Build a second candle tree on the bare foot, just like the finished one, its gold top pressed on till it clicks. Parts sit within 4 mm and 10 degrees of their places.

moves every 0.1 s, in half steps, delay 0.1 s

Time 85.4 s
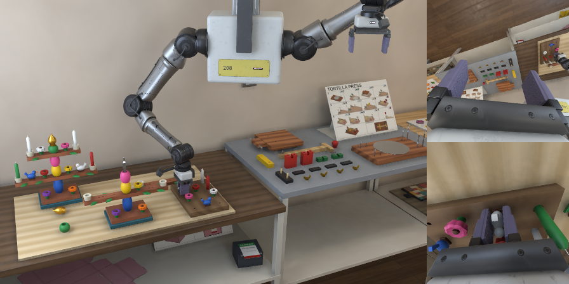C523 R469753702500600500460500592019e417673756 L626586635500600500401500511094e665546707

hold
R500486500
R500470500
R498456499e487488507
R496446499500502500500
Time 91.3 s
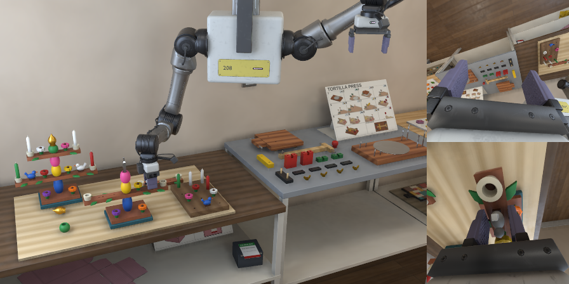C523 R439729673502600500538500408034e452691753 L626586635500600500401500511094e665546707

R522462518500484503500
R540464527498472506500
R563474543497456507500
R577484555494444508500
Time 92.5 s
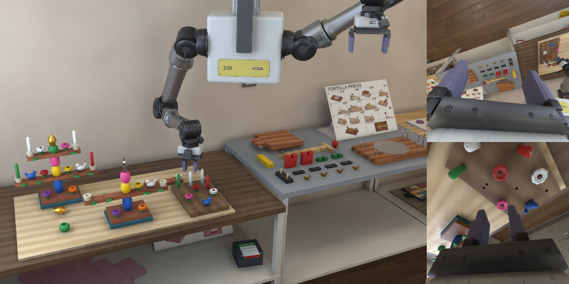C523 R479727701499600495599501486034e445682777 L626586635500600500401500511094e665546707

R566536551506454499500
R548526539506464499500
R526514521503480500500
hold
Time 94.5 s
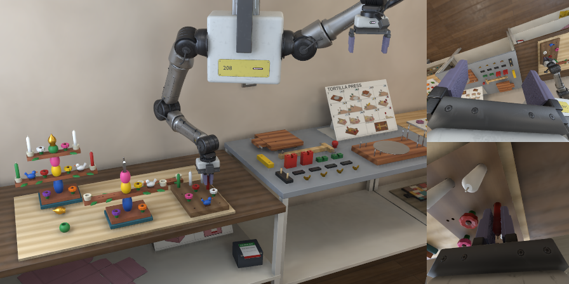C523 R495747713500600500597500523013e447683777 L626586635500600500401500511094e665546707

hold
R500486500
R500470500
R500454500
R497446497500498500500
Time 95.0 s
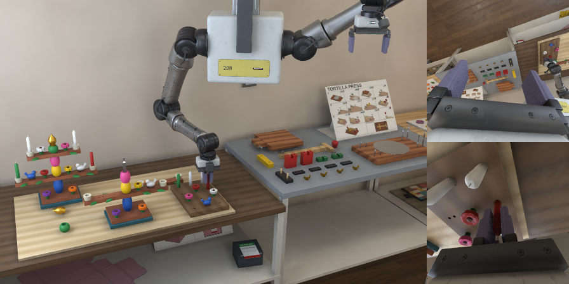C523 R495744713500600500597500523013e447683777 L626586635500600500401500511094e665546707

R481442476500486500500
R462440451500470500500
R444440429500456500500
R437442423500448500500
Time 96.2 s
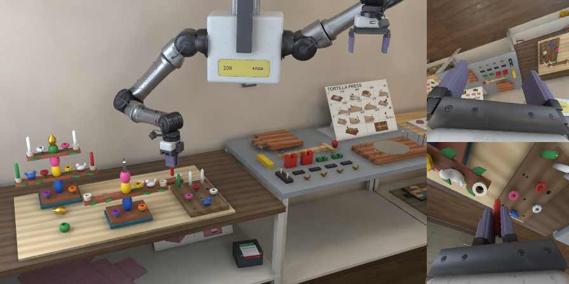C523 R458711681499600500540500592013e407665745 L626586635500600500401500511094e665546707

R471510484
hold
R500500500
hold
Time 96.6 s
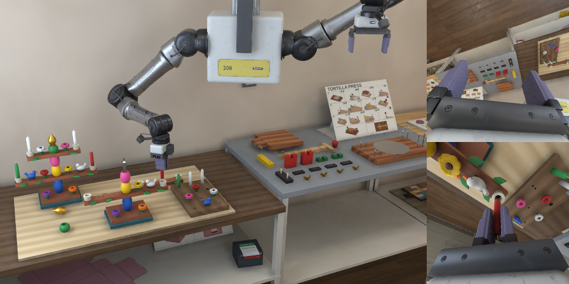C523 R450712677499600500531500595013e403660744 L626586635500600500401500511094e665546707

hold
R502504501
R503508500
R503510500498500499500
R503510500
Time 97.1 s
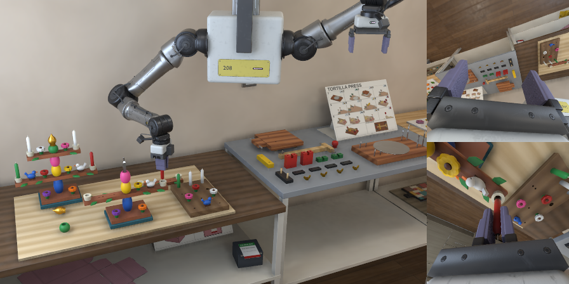C523 R450713677499600500531500595013e404661744 L626586635500600500401500511094e665546707

R502510501
R502512501
R500512500
R499512502
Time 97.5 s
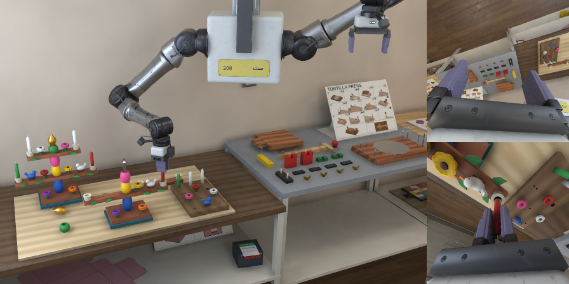C523 R451715677500600499531501595013e404661744 L626586635500600500401500511094e665546707

R500512500
R500512500
R502512501500500503500
R502510501499498504500
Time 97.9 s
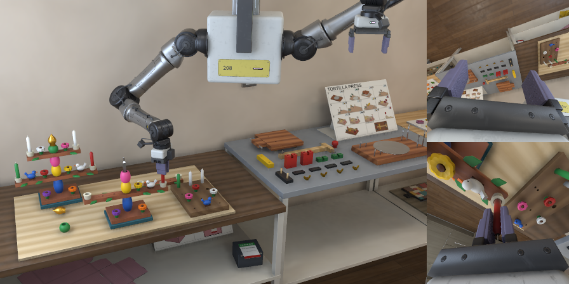C523 R451717677500600499531501595013e405662745 L626586635500600500401500511094e665546707

R502510501
R500512500499500502500
R502514501
R502514501497500503500
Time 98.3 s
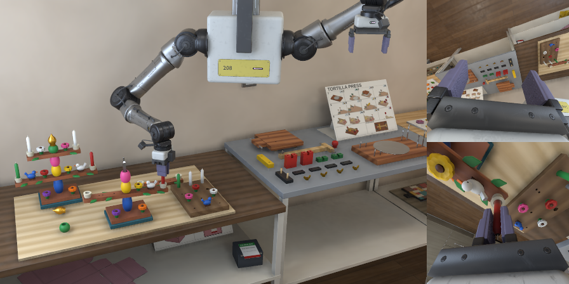C523 R451719678498600499530502595013e406663745 L626586635500600500401500511094e665546707

R502514501
R502514501500500503500
R502510501
hold
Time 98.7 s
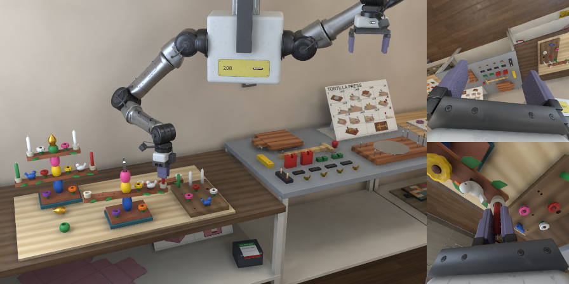C523 R451722678496600498530504595013e407664745 L626587635500600500401500511094e665546707

R500500500500500497500
R500494500502500494500
R498490499502500494500
R498488499502500494514
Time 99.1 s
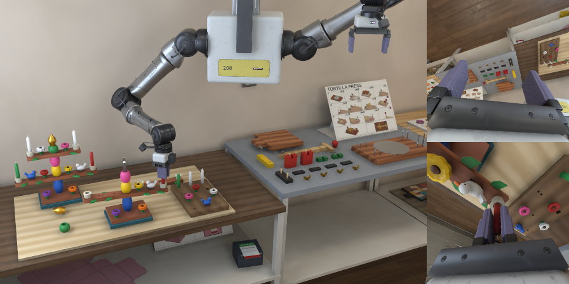C523 R451721678497600498530503595013e406664745 L626587635500600500401500511094e665546707

R498492499
R500494500
hold
hold
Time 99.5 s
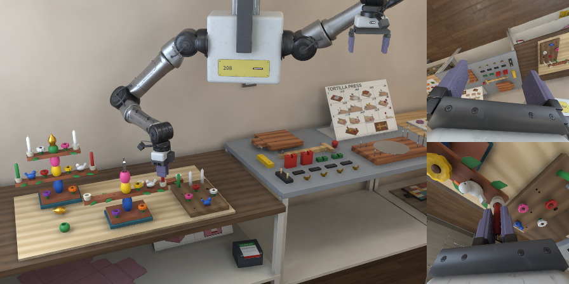C523 R451720677499600499530501595014e405663745 L626586635500600500401500511094e665546707

hold
hold
hold
R503486500501500498500
R510474498501498498520
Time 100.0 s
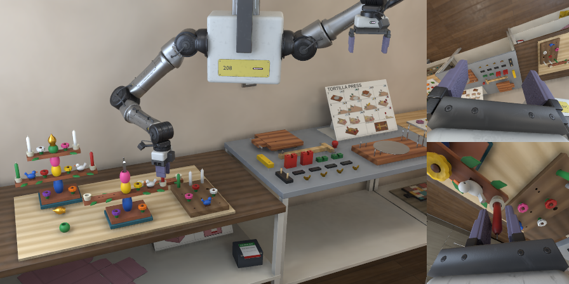C523 R451719678499600499530501595027e405663745 L626586635500600500401500511094e665546707

R529474493500490500500
R554484490500482500500
R583502487500474500500
R601520484500468500500
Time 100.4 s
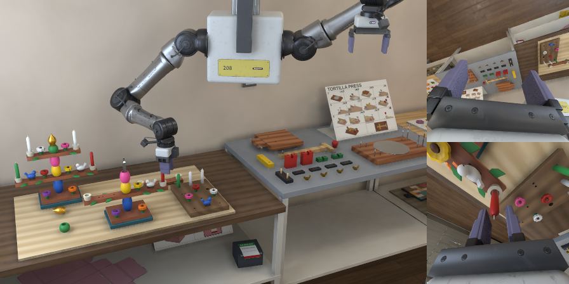C523 R457715676500600500524500597029e407665741 L626587635500600500401500511094e665546707

R607538492499466494500
R603550504499466489500
R584560527501466483500
R565566547502466476500e521518528
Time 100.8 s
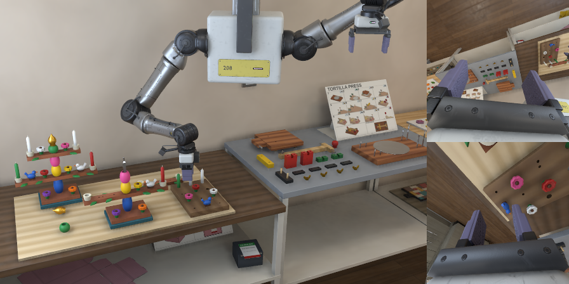C523 R479722675504600500500500600047e419675733 L626586635500600500401500511094e665546707

R534564572503468474500
R508556589505472475500
R485546598506474479500
R472538598504476483500
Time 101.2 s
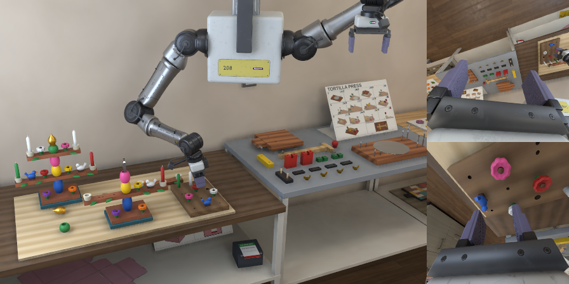C523 R487735689520598505476500597047e419675741 L626586635500600500401500511094e665546707

R472530585504482485500
R478522565504486488500
R488512534
hold
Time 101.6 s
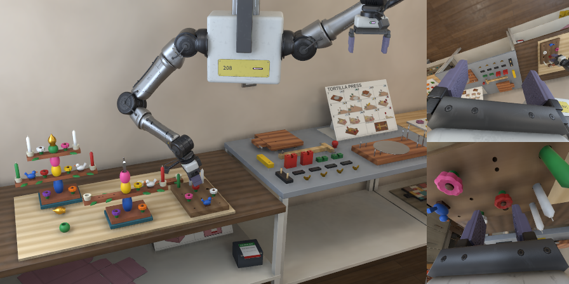C523 R482742706530595512463500593047e411668751 L626587635500600500401500511094e665546707

hold
hold
R500500500
R500502500
R500512500
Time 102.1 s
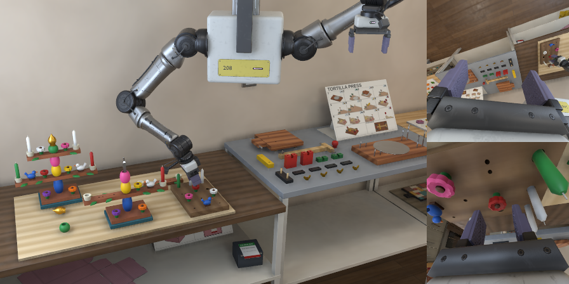C523 R482742708530595512462500592047e410667751 L626586635500600500401500511094e665546707

R500522500500498500500
R500530500
R501532498
R500530500
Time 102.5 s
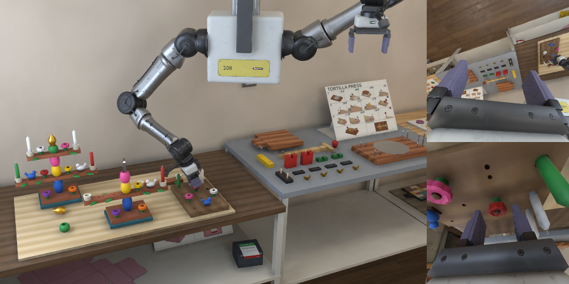C523 R482746708530594513461500592047e412669751 L626586635500600500401500511094e665546707

R500524500500500500482
R500514500
R500508500
hold
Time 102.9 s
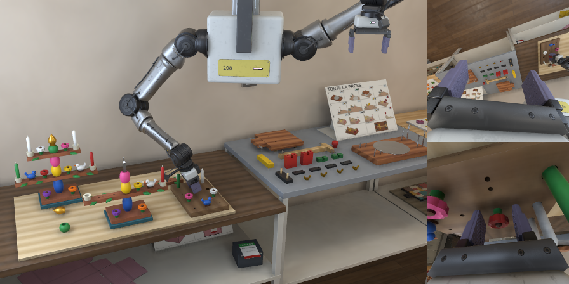C523 R482752708530594513461500592047e414671751 L626586635500600500401500511094e665546707

hold
hold
hold
hold
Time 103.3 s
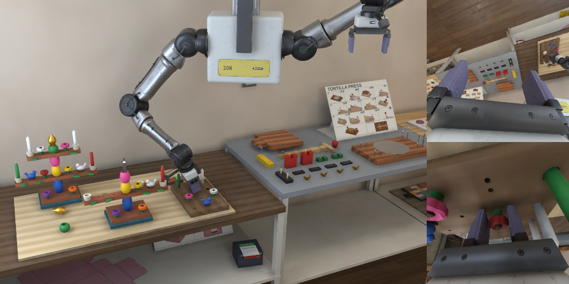C523 R482752708530594513461500592033e414671751 L626586635500600500401500511094e665546707

hold
R500486500
R500470500
R500454500
R497442497
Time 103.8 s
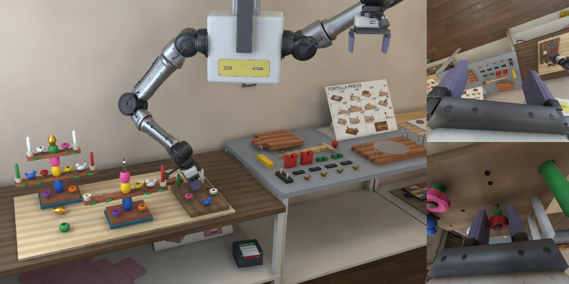C523 R482748708530595513461500592033e413670751 L626586635500600500401500511094e665546707

R483430483e473474496
R467422465
R454418452501498498500
R448414447
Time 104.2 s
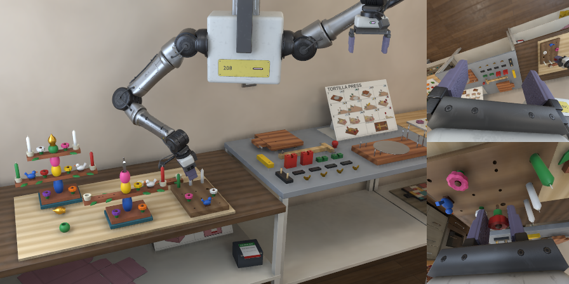C523 R477732703530594513461500592033e407664750 L626587635500600500401500511094e665546707

R445410445
R445410445
R445410445501498498500
R445410445
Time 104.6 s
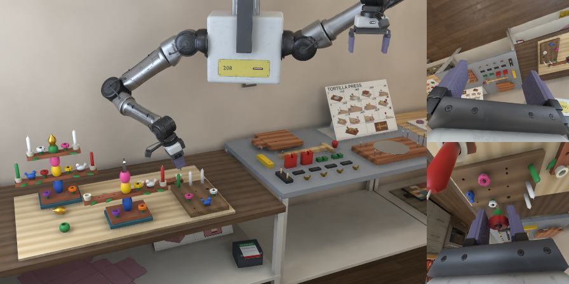C523 R465713691531594513460500592033e397652743 L626586635500600500401500511094e665546707

R446410446
R446412446500498500500
R442418445
R436426445500498500500
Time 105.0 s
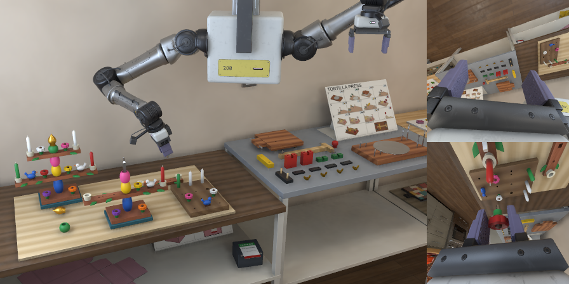C523 R454694680531594514459500591033e390640738 L626586635500600500401500511094e665546707

R425444447499496502500
R414462448497494503500
R402480449496494505500
R395494451497494507500
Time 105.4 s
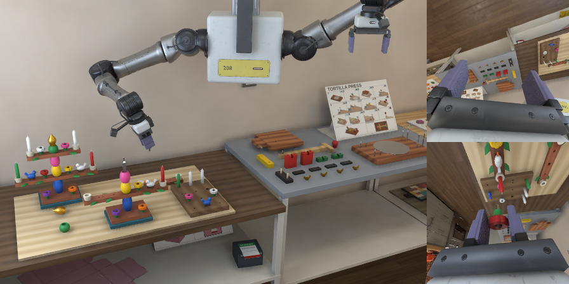C523 R437683668529595514456500590033e387632735 L626586635500600500401500511094e665546707

R391498450497494507500
R391500450495494509500
R394504453495494509500
R405514459497494507500
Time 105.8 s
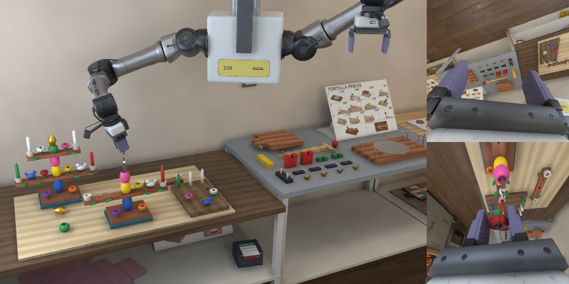C523 R414683658524596512452501588033e387630732 L626586635500600500401500511094e665546707

R429536473497498503500
R456562487499504502500
R486590504501508498500
R507606513504510495500
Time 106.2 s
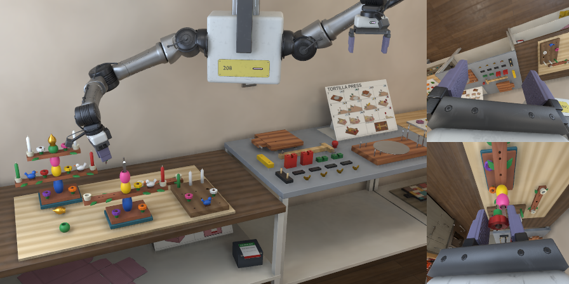C523 R400692653523597511452501588033e389633729 L626587635500600500401500511094e665546707

R516612521503512493500
R518606522502512494500
R513588519504510495500
R511568512503506497500
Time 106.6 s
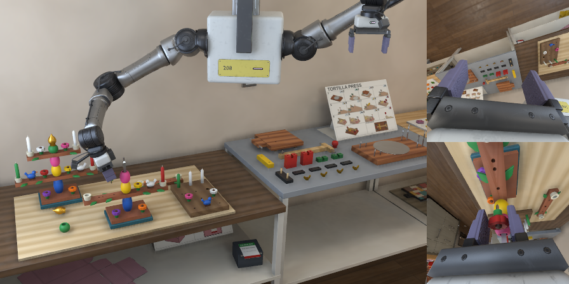C523 R403714657528595512460501591033e393643729 L626586635500600500401500511094e665546707

R506536505
R502512504500502500500
R499500502
hold
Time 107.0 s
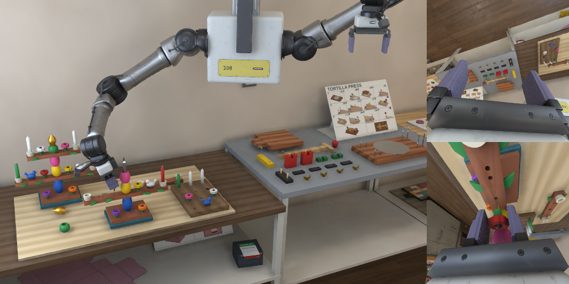C523 R404721658530595512462500592033e395647729 L626586635500600500401500511094e665546707

hold
R500504500
R498508499
R498512499500500497500
R498512499
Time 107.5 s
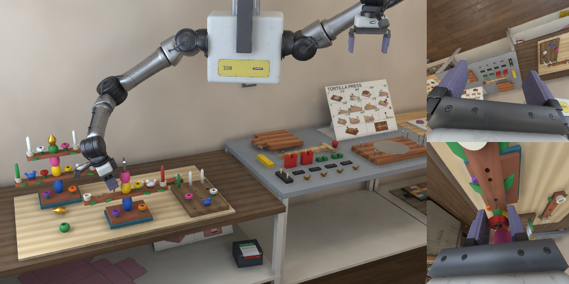C523 R404722658530595512462500592033e396648728 L626586635500600500401500511094e665546707

R498512499
R500512500
R500512500
R500512500
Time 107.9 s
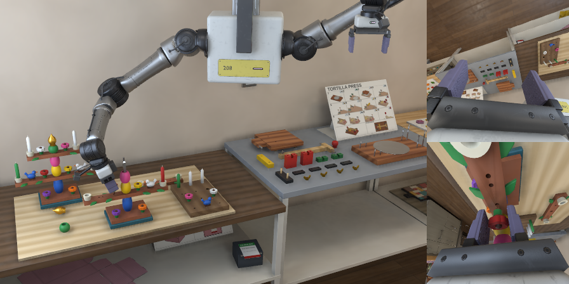C523 R404725658531594512462501592033e397649728 L626586635500600500401500511094e665546707

R500510500
R500510500
R500510500500500500514
R500508500
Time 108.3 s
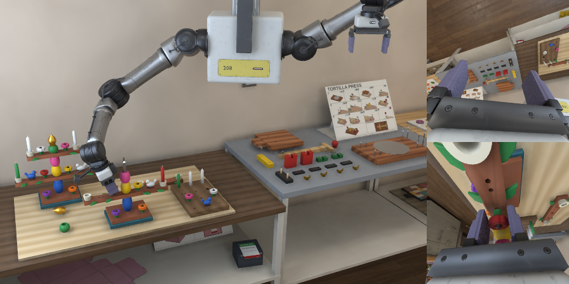C523 R404727658531594512462501592033e398651727 L626586635500600500401500511094e665546707

R500506500
hold
hold
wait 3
R498482499
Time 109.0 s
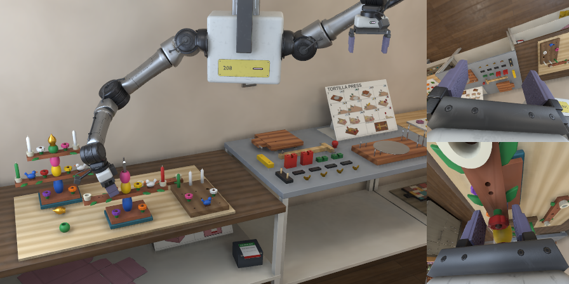C523 R404728658531594512462501592047e398651727 L626586635500600500401500511094e665546707

R497462497500500500490
R498436499
R507418503500498500500
R518404507
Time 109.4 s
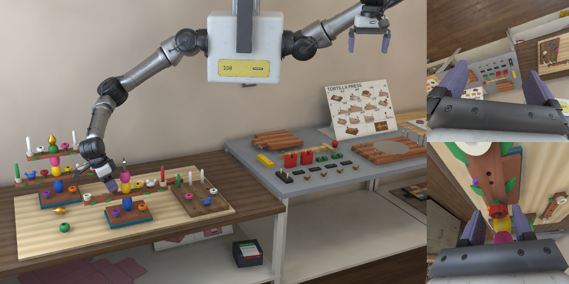C523 R404721658531594512462501592045e396648728 L626586635500600500401500511094e665546707

R529400508500498500500
R543412514499496502500
R556432520499496504500
R575464528497494507500
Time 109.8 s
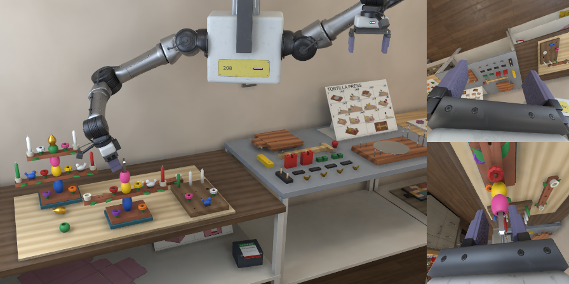C523 R410701660529595512460501592037e389637734 L626586635500600500401500511094e665546707

R590490532496492512500
R601510538494492513500
R605514536493492512500
R605518539493492512500
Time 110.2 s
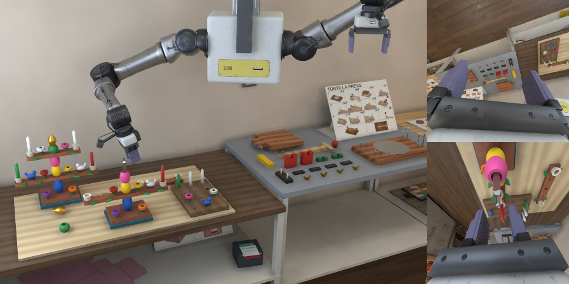C523 R428697667521597510455500589037e388635736 L626586635500600500401500511094e665546707

R606518537493492515500
R605522536493492515500
R603528532493494512500
R595542523494498511500
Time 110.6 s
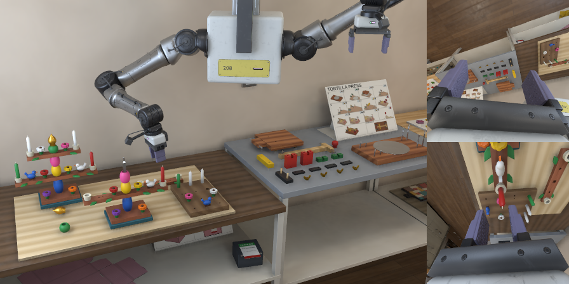C523 R450701675510599505450500587037e393646734 L626586635500600500401500511094e665546707

R588558515497502507500
R583574506496506505500
R578584502497508503500
R575588499499510502500
